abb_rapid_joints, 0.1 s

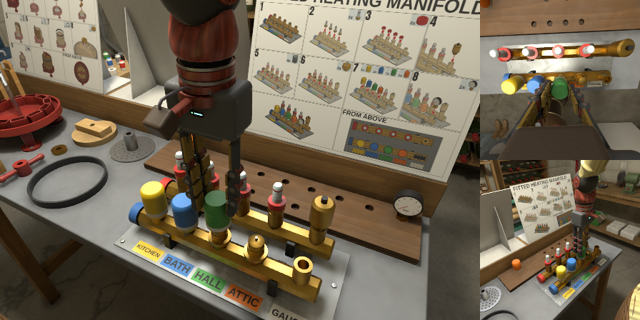R joints 32 0 42 107 0 31 -17, 397 -227 1008, 0 0 -100, -27 -96 0, 38. Torso joints 325. Base. Camera 86 -332 1322, 78 17 -60, 21 -98 -2
MoveAbsJ [31.9,0.0,41.6,107.2,0.1,31.3,-16.5], vmax, fine, tool0;
g_MoveTo 37.5;
Set_torso [324.9];
Set_base [0.0,0.0,0.0];

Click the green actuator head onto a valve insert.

MoveAbsJ [31.9,0.2,41.9,107.2,0.1,30.5,-16.5], vmax, fine, tool0;
g_MoveTo 24.9;
